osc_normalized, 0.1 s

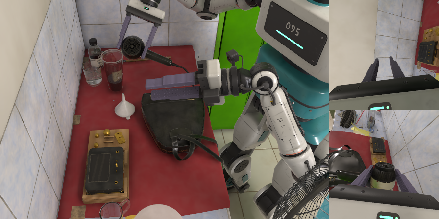R 459 -389 302, 60 34 -73, 71 -64 29, 81. L 559 -26 447, 80 -56 -23, -34 -10 -93, 40. Base. Camera 827 500 982, -35 -61 -72, -87 49 1

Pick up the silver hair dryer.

[0.110, 0.072, 0.048, 0.113, -0.103, -0.064, -0.12, 0.000, 0.000, 0.000, 0.000, 0.000, 0.000, 0.38, 0.000, 0.000, 0.000]
